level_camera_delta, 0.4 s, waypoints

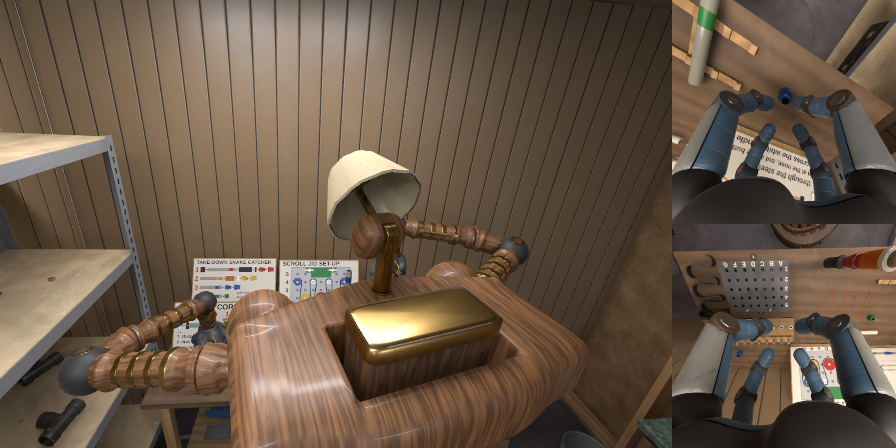R 243 728 1064, 0 100 0, -76 0 65, 50, tips 0 -35 179, 35 0 179, 0 35 179, -34 0 179. L -433 1019 944, 2 100 -1, -18 0 -98, 46, tips 0 33 179, 33 0 179, 0 -33 179, -33 0 179. Base. Camera 1127, 2 39 92, 100 -5 0

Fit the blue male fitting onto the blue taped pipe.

R500500500500500500501t500500500i501499500m500500500r501501500 L498524501501500502501t500500500i500500500m500499500r499500500 B500500500
